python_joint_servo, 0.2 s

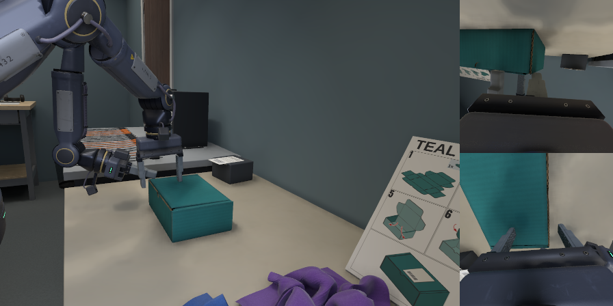R joints -27 61 7 71 -30 59 -41, 528 68 89, 6 0 -100, -100 2 -6, 89. L joints -19 57 -26 131 -12 -76 1, 517 128 89, 92 -26 -29, 27 96 0, 0. Torso joints 509. Base. Camera 321 -686 350, 47 85 -23, 88 -47 4
right.servo_j([-0.467, 1.066, 0.128, 1.237, -0.519, 1.038, -0.716])
right.gripper.move(0.089)
left.servo_j([-0.335, 0.988, -0.450, 2.282, -0.211, -1.330, 0.014])
left.gripper.move(0.000)
torso.move(0.509)
base.move(0.000, 0.000, 0.000)

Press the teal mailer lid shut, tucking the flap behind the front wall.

right.servo_j([-0.465, 1.077, 0.128, 1.230, -0.518, 1.038, -0.719])
right.gripper.move(0.090)
left.servo_j([-0.338, 0.989, -0.450, 2.281, -0.207, -1.314, 0.012])
